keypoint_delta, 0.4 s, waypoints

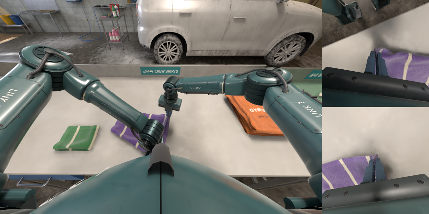R 46 505 399, -1 100 1, 95 1 -32, 4. L -27 506 170, 0 100 0, -82 0 57, 4. Base. Head 0 48. Camera 1393, 0 74 67, 100 0 0

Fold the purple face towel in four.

R509446500502499503491499501 L485449512501501501492501503 B500500500 E499500
